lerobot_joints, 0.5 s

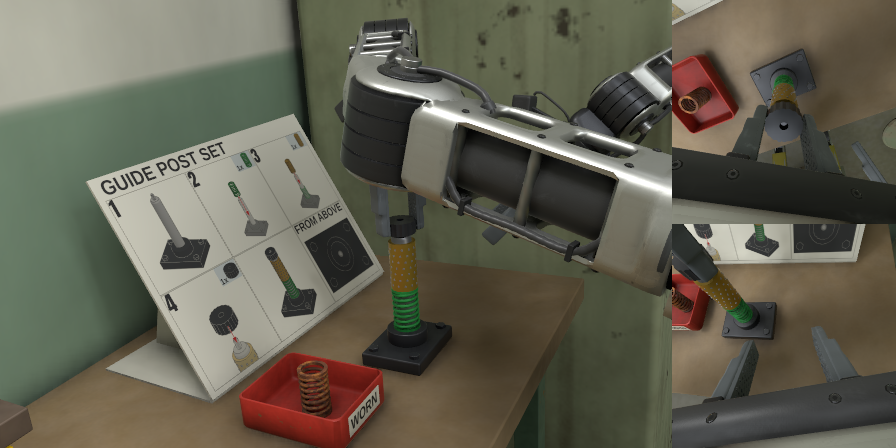R joints 114 50 -112 130 -123 53 67, 460 -106 147, 63 32 -71, 45 -89 0, 58. L joints 104 6 -93 60 103 -96 -150, 522 14 177, 0 0 -100, -40 -92 0, 36. Torso joints 374. Camera 6 659 454, 66 -68 -31, -74 -67 -9
{"right_j1.pos": 113.7, "right_j2.pos": 50.5, "right_j3.pos": -112.4, "right_j4.pos": 129.9, "right_j5.pos": -122.7, "right_j6.pos": 52.8, "right_j7.pos": 67.4, "right_grip.pos": 53, "left_j1.pos": 104.2, "left_j2.pos": 6.1, "left_j3.pos": -92.5, "left_j4.pos": 59.7, "left_j5.pos": 102.8, "left_j6.pos": -96.2, "left_j7.pos": -149.6, "left_grip.pos": 32, "t1.pos": 374.0}

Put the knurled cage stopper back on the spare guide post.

{"right_j1.pos": 113.7, "right_j2.pos": 50.5, "right_j3.pos": -112.4, "right_j4.pos": 129.9, "right_j5.pos": -122.6, "right_j6.pos": 52.8, "right_j7.pos": 67.4, "right_grip.pos": 53, "left_j1.pos": 104.1, "left_j2.pos": 6.1, "left_j3.pos": -92.5, "left_j4.pos": 59.9, "left_j5.pos": 102.8, "left_j6.pos": -96.2, "left_j7.pos": -127.1, "left_grip.pos": 46, "t1.pos": 373.9}
